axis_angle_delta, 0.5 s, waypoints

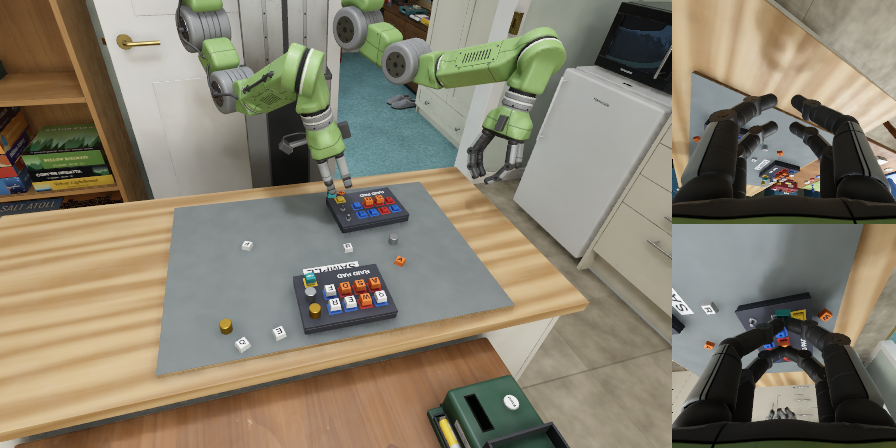R 434 60 91, 2 30 -95, -100 4 0, 0, tips 18 -7 147, 18 9 147, -18 6 146, -18 -5 146. L 469 388 111, 13 -20 -97, 84 54 0, 14, tips 18 15 147, 18 -15 147, -18 -15 147, -18 15 147. Base. Camera 1118 -107 546, -76 18 -63, 20 98 4

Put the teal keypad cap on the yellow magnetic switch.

right position: -2.5 2.6 -1.1; rotation: 0.00 0.00 1.00 9.9; gripper: 0.0; thumb: 0.0 0.8 -0.4; index: 0.0 -1.1 -0.5; middle: 0.0 -0.9 -0.4; ring: 0.0 0.9 -0.4
left position: 0.0 0.0 0.0; gripper: 1.5; thumb: 0.0 0.1 0.0; index: 0.0 0.0 0.0; middle: 0.0 0.0 0.0; ring: 0.0 0.0 0.1
base: 0.0 0.0 0.0
